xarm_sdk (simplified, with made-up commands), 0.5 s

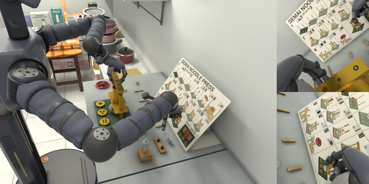R 603 -269 92, 0 0 -100, 73 68 0, 61, tips 15 -7 124, 15 95 126, 6 44 75, -10 40 66, -21 40 59. L 419 -42 213, 1 5 -100, -100 4 -1, 25, tips 16 -27 124, 24 -67 125, 7 -67 125, -10 -43 56, -22 -41 51. Base. Camera 224 -850 726, 29 76 -57, 94 -34 4
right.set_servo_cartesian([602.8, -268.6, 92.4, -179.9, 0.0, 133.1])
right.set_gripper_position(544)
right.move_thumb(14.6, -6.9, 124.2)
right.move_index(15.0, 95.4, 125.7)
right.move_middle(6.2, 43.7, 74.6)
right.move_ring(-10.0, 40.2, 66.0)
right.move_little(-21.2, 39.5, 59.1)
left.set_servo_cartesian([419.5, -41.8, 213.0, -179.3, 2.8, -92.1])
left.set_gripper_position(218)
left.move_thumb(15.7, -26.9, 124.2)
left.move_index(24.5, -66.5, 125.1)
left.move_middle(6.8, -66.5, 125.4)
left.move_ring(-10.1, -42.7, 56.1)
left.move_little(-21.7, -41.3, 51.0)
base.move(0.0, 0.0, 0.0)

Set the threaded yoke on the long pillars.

right.set_servo_cartesian([603.3, -268.1, 90.3, -179.9, 0.0, 133.1])
right.set_gripper_position(247)
right.move_thumb(15.8, 16.6, 106.8)
right.move_index(16.2, 72.2, 107.9)
right.move_middle(6.2, 43.7, 74.5)
right.move_ring(-10.0, 40.3, 66.2)
right.move_little(-20.9, 39.5, 59.1)
left.set_servo_cartesian([419.7, -41.8, 195.8, -178.9, 3.0, -92.5])
left.set_gripper_position(89)
left.move_thumb(17.0, -48.9, 117.2)
left.move_index(22.7, -55.9, 121.8)
left.move_middle(6.1, -54.9, 120.7)
left.move_ring(-10.4, -42.2, 55.9)
left.move_little(-21.3, -41.3, 50.9)
